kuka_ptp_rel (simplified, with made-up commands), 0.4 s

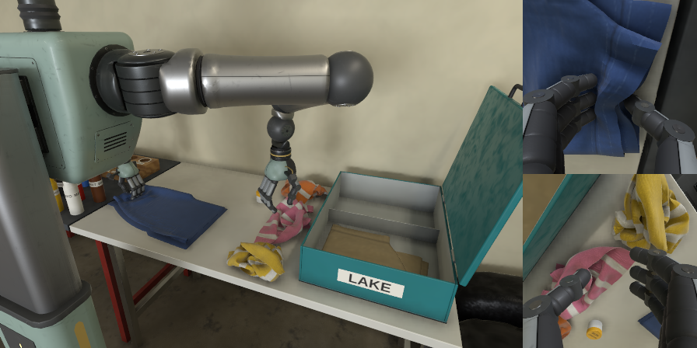R joints 96 70 -113 120 -74 -8 1, 406 -362 175, 0 -1 -100, -74 67 -1, 45, tips 0 -32 145, 23 31 147, 0 31 147, -23 31 147. L joints 73 54 -109 87 -54 -6 30, 491 351 20, 1 -6 -100, 4 100 -6, 31, tips 0 26 145, 23 -23 146, 0 -23 147, -23 -23 146. Torso joints 829. Base. Camera -393 -661 648, 83 38 -41, 41 -91 -1

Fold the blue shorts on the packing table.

R: GRIP(45.4)
L: PTP_REL {A1 -0.10, A2 -0.33, A3 0.16, A4 0.30, A5 -0.14, A6 -0.33, A7 0.54}
L: GRIP(18.3)
L: SET_thumb({thumb_x 0.0, thumb_y -1.8, thumb_z -0.6})
L: SET_index({index_x 0.0, index_y 4.5, index_z 0.1})
L: SET_middle({middle_x 0.0, middle_y 4.0, middle_z 0.2})
L: SET_ring({ring_x 0.0, ring_y 4.0, ring_z 0.0})
